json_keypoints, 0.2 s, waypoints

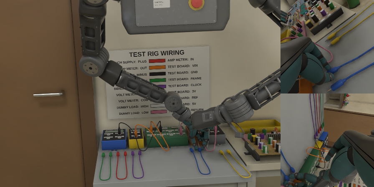R 85 -100 142, 86 -1 -51, 0 100 -2, 14, tips 15 26 125, 15 67 125, 6 43 75, -10 40 66. L 217 -124 16, 0 0 -100, 1 100 0, 1, tips 15 -35 125, 16 -58 126, 7 -44 74, -10 -41 66. Base. Camera -1296 153 610, 97 -3 -23, -4 -100 -4
{"right": {"points": [-18.0, -98.7, 202.6, 85.4, -116.8, 142.0, 85.4, -83.0, 141.4], "thumb": [14.7, 26.2, 124.6], "index": [15.4, 66.9, 125.4], "middle": [5.8, 43.1, 74.7], "ring": [-9.8, 40.4, 65.8]}, "left": {"points": [217.2, -123.9, 135.8, 217.3, -113.4, 15.8, 217.0, -134.4, 15.8], "thumb": [14.9, -34.8, 124.8], "index": [15.8, -58.1, 126.5], "middle": [6.6, -43.6, 73.9], "ring": [-9.8, -40.5, 66.0]}, "base": [0.0, 0.0, 0.000]}

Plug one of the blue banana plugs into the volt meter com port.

{"right": {"points": [-18.2, -99.0, 202.5, 85.1, -117.4, 141.8, 85.1, -82.9, 141.2], "thumb": [14.7, 26.0, 124.6], "index": [15.2, 66.6, 125.3], "middle": [5.7, 43.1, 74.8], "ring": [-9.8, 40.2, 65.6]}, "left": {"points": [217.0, -123.2, 133.0, 217.1, -112.4, 13.1, 216.9, -132.4, 12.9], "thumb": [15.9, -45.8, 121.8], "index": [17.8, -47.1, 122.5], "middle": [6.6, -43.6, 70.9], "ring": [-9.8, -40.5, 63.0]}, "base": [0.0, 0.1, 0.000]}
